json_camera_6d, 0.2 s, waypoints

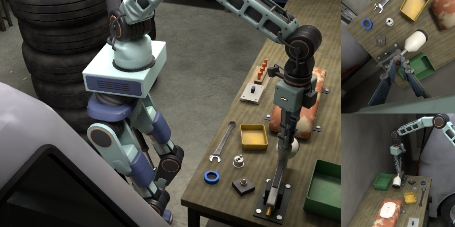R 310 65 1055, 4 80 60, 71 -45 54, 16. Base. Camera 899, -4 -79 -61
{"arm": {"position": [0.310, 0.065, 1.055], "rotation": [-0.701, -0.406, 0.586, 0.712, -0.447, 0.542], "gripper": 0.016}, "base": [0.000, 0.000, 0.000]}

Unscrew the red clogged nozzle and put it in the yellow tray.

{"arm": {"position": [0.310, 0.064, 1.054], "rotation": [-0.927, -0.194, 0.321, 0.373, -0.568, 0.734], "gripper": 0.000}, "base": [0.000, 0.000, 0.000]}
